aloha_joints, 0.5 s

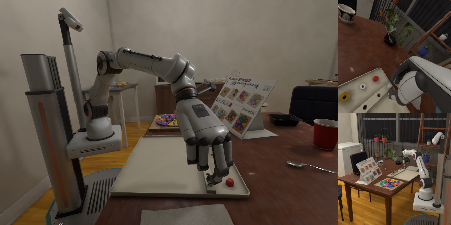R joints 61 39 63 -34 53 21, 417 -710 67, 0 1 -100, 8 -100 -1, 28, tips 21 42 176, 33 91 178, 9 91 178, -14 57 94, -30 56 84. Torso joints 286. Base. Camera 214 -1045 336, 27 93 -26, 96 -29 -4
[1.061, 0.681, 1.097, -0.596, 0.928, 0.359, 0.21, 0.021, 0.042, 0.176, 0.033, 0.091, 0.178, 0.009, 0.091, 0.178, -0.014, 0.057, 0.094, -0.030, 0.056, 0.084, 0.286, 0.000, 0.000, 0.000]

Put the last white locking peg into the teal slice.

[1.057, 0.700, 1.114, -0.601, 0.889, 0.395, 0.21, 0.021, 0.041, 0.176, 0.033, 0.092, 0.177, 0.009, 0.092, 0.178, -0.014, 0.057, 0.094, -0.030, 0.056, 0.084, 0.286, 0.000, 0.000, 0.000]
